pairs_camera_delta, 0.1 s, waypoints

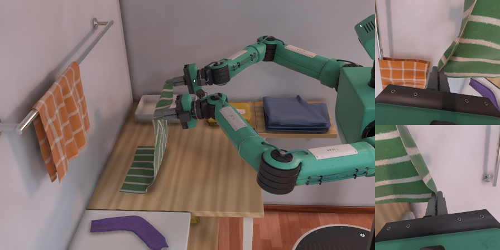R -72 -169 1630, -97 15 21, -23 -85 -47, 2. L -97 -33 1402, -97 14 21, 23 84 49, 3. Base. Camera 1807, -6 -86 -51

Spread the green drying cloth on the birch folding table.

R: position x=+16 y=+13 z=+6 rotation rx=-0.2 ry=+0.9 rz=-1.2 grip=-2 | L: position x=+16 y=+14 z=+5 rotation rx=-0.2 ry=+0.6 rz=-1.3 grip=+2 | base forward=+0 left=+0 turn_left=+0.0
